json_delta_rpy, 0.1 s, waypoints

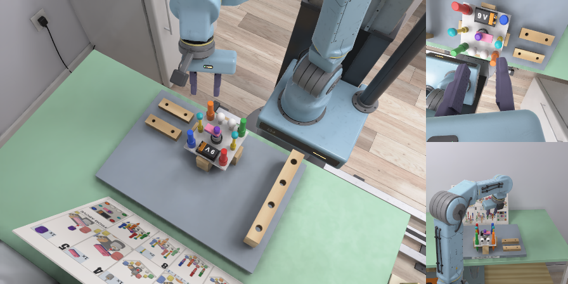R 399 -198 272, 31 15 -94, 43 -90 0, 36. Camera 713 26 852, -35 -20 -91, -51 86 1

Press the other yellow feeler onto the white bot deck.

{"arm": {"position": {"x": -1.6, "y": -0.3, "z": 2.7}, "rotation": {"roll": 0.3, "pitch": -0.1, "yaw": 0.0}}}
